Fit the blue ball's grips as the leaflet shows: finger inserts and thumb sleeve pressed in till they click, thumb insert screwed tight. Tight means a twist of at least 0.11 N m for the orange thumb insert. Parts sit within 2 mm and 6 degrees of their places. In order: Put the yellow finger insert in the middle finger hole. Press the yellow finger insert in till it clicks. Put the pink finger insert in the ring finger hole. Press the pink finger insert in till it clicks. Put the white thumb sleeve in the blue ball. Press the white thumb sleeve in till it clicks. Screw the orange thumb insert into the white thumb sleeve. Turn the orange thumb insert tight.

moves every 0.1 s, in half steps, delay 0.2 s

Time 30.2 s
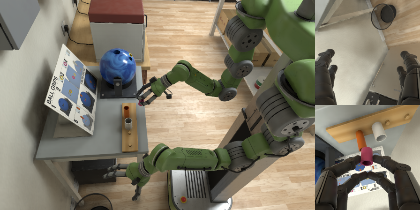C550 R498692420425565491491476403018t518482646i518516646m482506642r482494642e611688436 L485713319443582492577549460126t518574647i518426647m482426647r482574647e595677334

R499468601473564523500
R498470605474560521500
R497468609476556519500
R495468614480552516500
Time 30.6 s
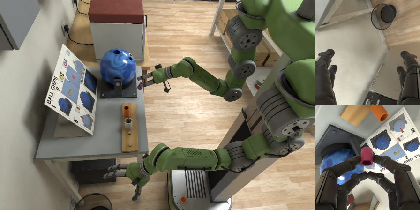C550 R498684442418554517454453425018t518482646i518516646m482506642r482494642e617688435 L485713319443582492577549460126t518574647i518426647m482426647r482574647e595677334

R494468618483542513500
R493472620485534512500
R490478611490526509500
R489482595494518506500
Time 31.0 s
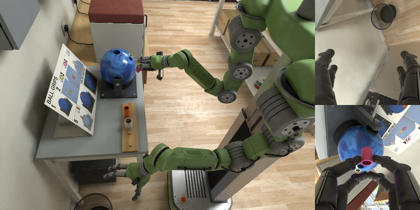C550 R496677467422549538438437454018t518482646i518516646m482506642r482494642e609689432 L485713319443582492577549460126t518574647i518426647m482426647r482574647e595677334

R489492568497512503500
R490500541497508501500
R494500517
Rt500515494i500482493
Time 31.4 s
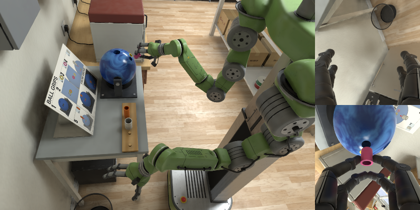C550 R494674488425548546436431467018t518482646i518516646m482506642r482494642e598689434 L484713319443582492577549460126t518574647i518426647m482426647r482574647e595677334

hold
hold
hold
hold
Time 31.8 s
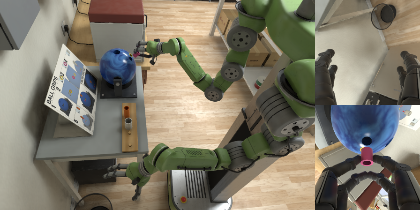C550 R493674490426548547435431468018t518482646i518517646m482506642r482494642e596689435 L485713319443582492577549460126t518574647i518426647m482426647r482574647e595677334

hold
R503500499
R503500499
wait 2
R494506498
R488512498
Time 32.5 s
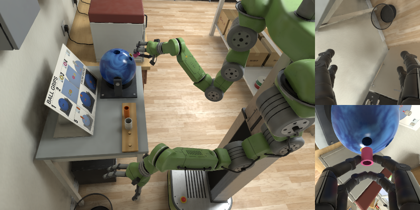C550 R493674490426548547435431468018t518482646i518517646m482506642r482494642e597689435 L485713319443582492577549460126t518574647i518426647m482426647r482574647e595677334

R486514497
R486512497
R488512498
R492510499
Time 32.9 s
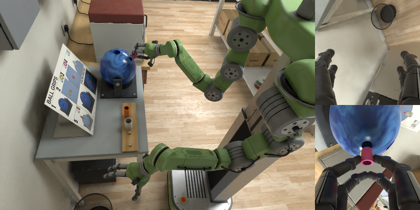C550 R490677489426548547435431468018t518482646i518517646m482506642r482494642e596689435 L485713319443582492577549460126t518574647i518426647m482426647r482574647e595677334

R492508499
R492508499
R492510499
R492510497
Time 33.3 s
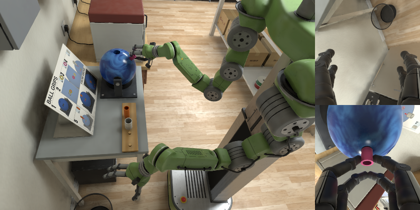C550 R487680489426548547435431468018t518482646i518517646m482506642r482494642e595689435 L485713319443582492577549460126t518574647i518426647m482426647r482574647e595677334

hold
R500500500
hold
hold
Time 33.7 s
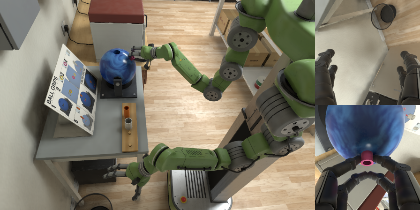C550 R485681489426548547435431468018t518483646i518517646m482506642r482494642e595689435 L485713319443582492577549460126t518574647i518426647m482426647r482574647e595677334

Rt500511496i500485495m500494497r500506497
Rt500504499i500495499m500498499r500502499
Rt500499500i500501500m500501500r500499500
Rt500499500m500501500r500499500
Rt500498500i500501499m500502500r500498500
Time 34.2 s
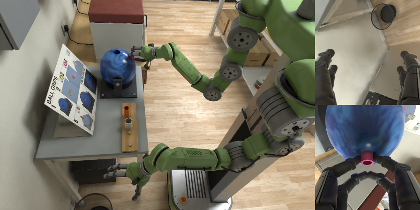C550 R485681489426548547435431468020t518482646i518518647m482507643r482494643e595689435 L485713319443582492577549460126t518574647i518426647m482426647r482574647e595677334

Rt500498500i500502500m500502500r500498500
Rt500495500i500505500m500508501r500492501
Rt500495500m500512503r500488503
Rt500498500m500512503r500488503
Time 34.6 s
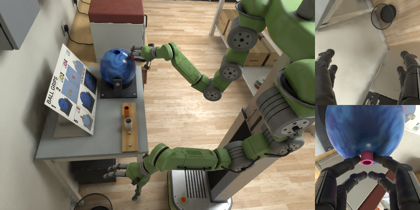C550 R485681489426548547435431468025t518479646i518520647m482509643r482491643e595689435 L485713319443582492577549460126t518574647i518426647m482426647r482574647e595677334

Rm500508502r500491502
Rm500505501r500495501
Rm500503501r500497501
R503498499
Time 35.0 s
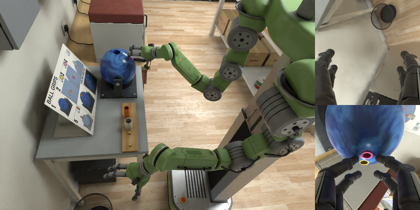C550 R485681489426548547435431468032t518476646i518524647m482521646r482479646e595689435 L485713319443582492577549460126t518574647i518426647m482426647r482574647e595677334

R506494500
R512490502t500502500i500497500m500498500r500503500
R515490501t500504500i500494500m500495500r500505500
R511492499t500504500r500505500
R504496499t500504500i500494500m500495500r500505500
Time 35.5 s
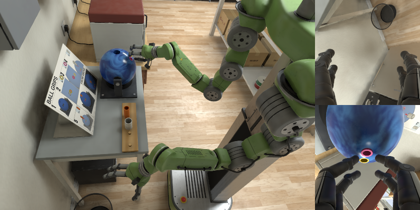C550 R487680489426548547435431468029t518477646i518522647m482523646r482478647e595689435 L485713319443582492577549460126t518574647i518426647m482426647r482574647e595677334

R500500500t500504500i500494500m500495500r500505500
R498502499t500504500i500494500m500495500r500505500
R496504499t500504500i500494500m500495500r500505500
R496504499t500504500i500494500m500495500r500505500
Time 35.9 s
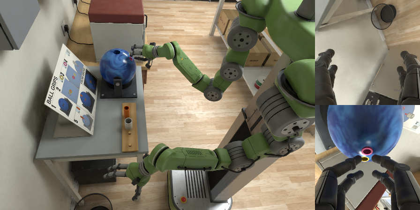C550 R487680489426548547435431468016t518483646i518515647m482516647r482484647e595689435 L485713319443582492577549460126t518574647i518426647m482426647r482574647e595677334

R498504499t500504500i500494500m500495500r500505500
R494506498t500504500i500494500m500495500r500505500
R490510499t500504500i500495499m500495500r500505500
R488514498t500504500m500495500r500505500
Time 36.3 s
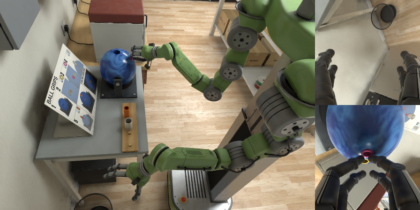C550 R486681489426548547435431468004t518488646i518508647m482511647r482490647e595689435 L485713319443582492577549460126t518574647i518426647m482426647r482574647e595677334

R484520499t501500500m500499499r500502499
R477524499t501504498i500493497m500492496r500508496
R471526499t501508496i500485493m500485492r500515492
R471526499t502511495i500481490m500482490r500518490
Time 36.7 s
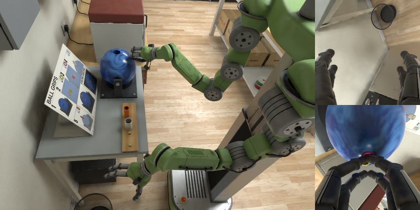C550 R485682489426547547436431468000t517491645i518505646m482507647r482493647e594689436 L486712319443582492577550460126t518574647i518426647m482426647r482574647e595677334

Rt502510496
Rm500483491
hold
hold
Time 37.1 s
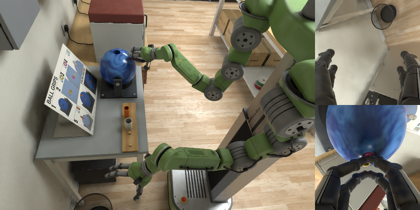C550 R485683489426548547435431468000t516492643i518503645m482506645r482495645e593689436 L486712319443582492577550460126t518574647i518426647m482426647r482574647e595677334

R469526498
R465530497
hold
Ri500484491
hold
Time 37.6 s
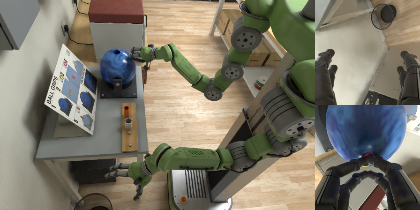C550 R485683489426548547435431468000t516492643i518502645m482506645r482495645e593689436 L486712319443582492577550460126t518574647i518426647m482426647r482574647e594677334

hold
R463534498
R459536497
R459538497
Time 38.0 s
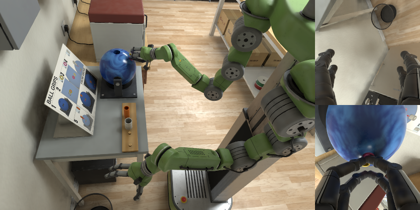C550 R485683489426548547435431468000t516492643i518502645m482506645r482495645e593689436 L486712319443582492577550460126t518574647i518426647m482426647r482574647e594677334

hold
hold
R467530497
R475520498
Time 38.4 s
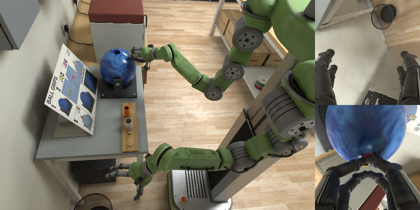C550 R485683489426548547435431468000t515492643i518501645m482506645r482495645e592689436 L487711319443582492577550460126t518574647i518426647m482426647r482574647e594677334

R485510499
R498500499t503510498i500486492m500485492r500516492
R506492500t503509498i500488494m500487494r500513493
R511488499t501498502i500509502m500505501r500494501
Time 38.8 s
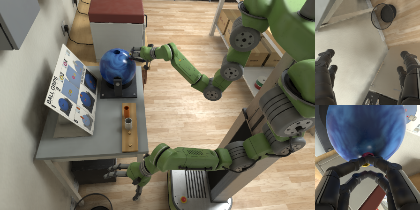C550 R485682489426549547435432468000t516491644i518501645m482506645r482495645e593689436 L485712319443582492577550460126t518574647i518426647m482426647r482574647e594677334

R510488497t501499501
Rt501499501i500508501
hold
Rt501501500
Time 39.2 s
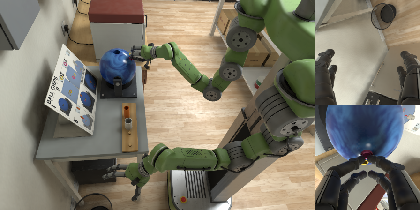C550 R486681489426548547435431468003t518489647i518508646m482509646r482491646e594689435 L484713319443582492577549460126t518574647i518426647m482426647r482574647e595677334

hold
hold
R494506500
R490512499
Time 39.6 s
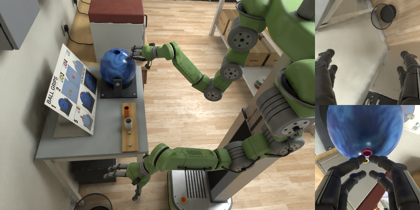C550 R486680489426548547435431468005t519489647i518511646m482510646r482489646e595689435 L485712319443582492577549460126t518574647i518426647m482426647r482574647e595677334

R486516497
R479524499
R473530499
R468534500t500499501i500500501
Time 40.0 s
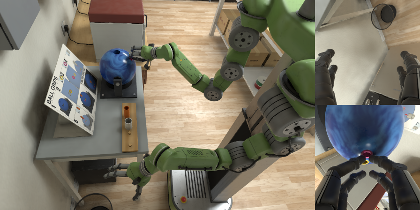C550 R485681489426547547436430468005t518490646i518511646m482510646r482489646e594689436 L485712319443582492577550460126t518574647i518426647m482426647r482574647e595677334

R468536502
Rt501499501
Ri500501502
hold
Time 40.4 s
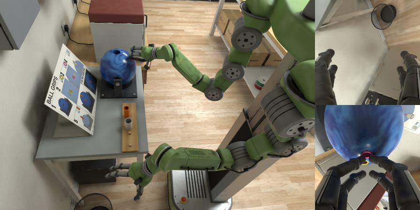C550 R485681489425546547436430468005t517489646i518510645m482510646r482489646e593689436 L487712319443582492577550460126t518574647i518426647m482426647r482574647e595677334

R472534501t502500502i500501503
R478528501i500502503
R489518501t502495502i500507503m500505500r500496500
R506502487499500496500t503490501i500513503m500509500r500492500
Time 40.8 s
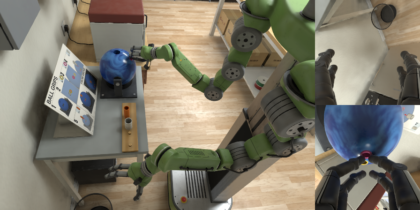C550 R485681489425547547436430468005t517489646i518509645m482510646r482489646e593689436 L486712319443582492577550460126t518574647i518426647m482426647r482574647e594677334

R522490465500500494500t503494501i500509503m500502500r500498500
R524490428503500492500t501494500i500513502m500505500r500495500
R521496395502500488500t499493499i500509499m500509500r500491500
R513506382503498480500t498488499i500512498m500515500r500485500
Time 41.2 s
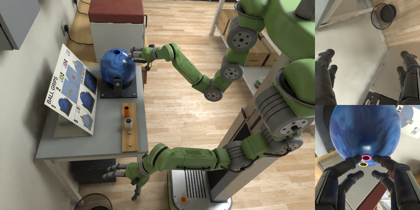C550 R487680483427550546434433467021t520482648i518518648m482516646r482484647e596689435 L484713319444582492577549460126t518574647i518426647m482426647r482574647e595677334

R505514381505496474500t499487499i500512498m500515500r500485500
R497520385505496466500i500508499
R492524387503496459500t500496500
R487524388505496455500
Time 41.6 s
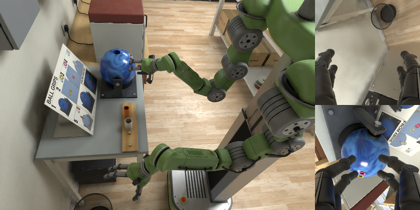C550 R490683458435560547424446464047t519468646i518531647m482531646r482470647e595689434 L485712319443582492577550460126t518574647i518426647m482426647r482574647e595677334

R490524387505494453500r500499500
R492524385504494457500
R493526384503496461500
R492530385503496467500
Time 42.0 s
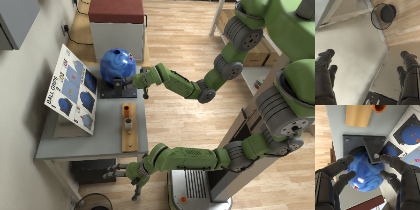C550 R488689434456576549412475460052t519466647i518534646m482534646r482466647e578685427 L484713319443582492577549460126t518574647i518426647m482426647r482574647e595677334

R491534389500496475500
R490536404499498483500
R491534421499498489500
R497528448498498493500
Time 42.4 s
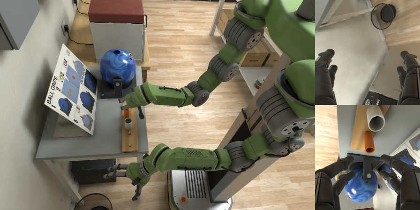C550 R486697409473582550410496457052t519466647i518534646m482534646r482466647e565677415 L485712319443582492577549460126t518574647i518426647m482426647r482574647e595677334

R498520474
R501510492
hold
hold
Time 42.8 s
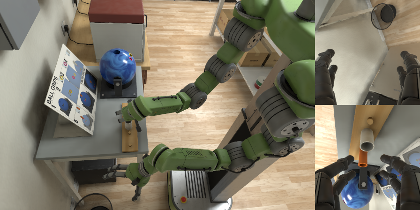C550 R484703399477583550410501457052t519466647i518534646m482534646r482466647e561674408 L485713319443582492577549460126t518574647i518426647m482426647r482574647e595677334

hold
R501500503
L502498501
R501506504
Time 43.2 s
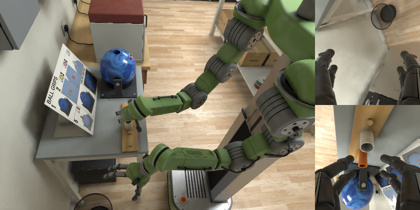C550 R485703399476583550410500457052t519466647i518534646m482534646r482466647e561674408 L485713319443582492577549460126t518574647i518426647m482426647r482574647e595677334

R500516506
R499530510
R497540514
R497542514
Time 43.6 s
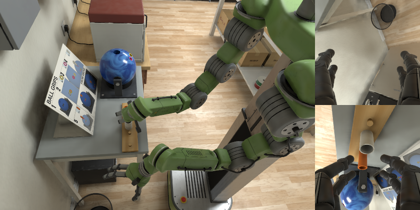C550 R484706400476583550410500457052t519466647i518534646m482534646r482466647e561675409 L485712319443582492577549460126t518574647i518426647m482426647r482574647e595677334

R498536512
R501528509t500505500i500495500m500495500r500506500
R502520507t500511500i500489500m500489500r500511500
R501510504t500512500i500488500m500488500r500512500
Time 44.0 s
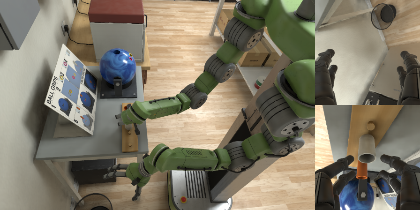C550 R483714402476583550410500457051t519466647i518534646m482534646r482466647e562677411 L485712319443582492577549460126t518574647i518426647m482426647r482574647e595677334

R501502503t500512500i500488500m500488500r500512500
Rt500502499i500497499m500498499r500502499
Rt500506497i500489496m500494497r500507497
Rt500511495i500481493m500488495r500512494
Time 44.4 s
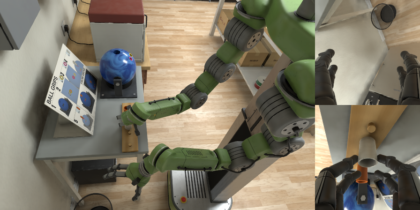C550 R483716403476583550410500457034t519476648i518526648m482521646r482480647e563678411 L485712319443582492577549460126t518574647i518426647m482426647r482574647e595677334

Rt500514495i500479493m500486495r500515494
Rt500516495i500479493m500488496r500512496
R502490501m500494498r500506499
R502478501i500478493r500502500
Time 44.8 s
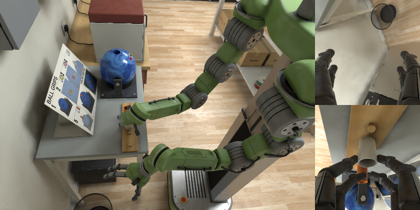C550 R483716403476583550410500457032t519476646i518525646m482509641r482492641e563678411 L485713319443582492577549460126t518574647i518426647m482426647r482574647e595677334

R501454504
R501426509500498500500
R498402518
R493388532500496500500
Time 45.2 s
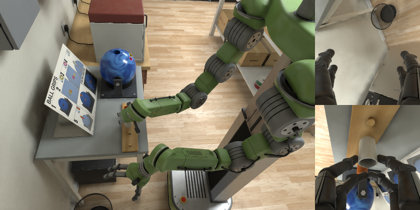C550 R483709403476583550410500456032t519477646i518525646m482507641r482494641e562677411 L485712319443582492577549460126t518574647i518426647m482426647r482574647e595677334

R490386547501494498500
R487392563503492499500
R482400576502488501500
R480410588500486500500
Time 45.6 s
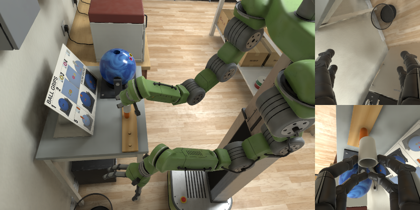C550 R481686411474584548412500452032t519477646i518525646m482507641r482494641e558671412 L485712319443582492577549460126t518574647i518426647m482426647r482574647e595677334

R480422597501486498500
R477432604503484499500
R474440607502484501500
R475448612499484502500
